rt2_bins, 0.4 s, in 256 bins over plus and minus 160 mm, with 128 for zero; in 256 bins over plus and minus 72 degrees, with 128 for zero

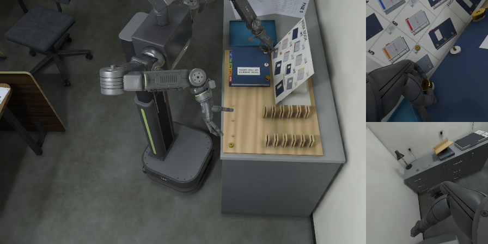R 496 -343 516, 83 20 -53, -4 -91 -41, 81, tips 13 -10 103, 18 89 104, 3 90 105, -11 90 102, -24 88 86. L 410 530 48, -1 1 -100, -100 -7 1, 15, tips 14 -20 91, 14 -58 92, 5 -37 57, -8 -35 49, -18 -33 45. Base. Camera 765 -1049 1624, -31 48 -82, 89 44 -8

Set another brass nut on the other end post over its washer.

0 128 128 128 128 128 128 0 128 128 128 128 128 128 128 128 128 128 128 128 128 128 128 128 129 128 128 127 186 209 128 128 128 128 128 128 128 128 129 128 127 130 128 128 128 128 128 128
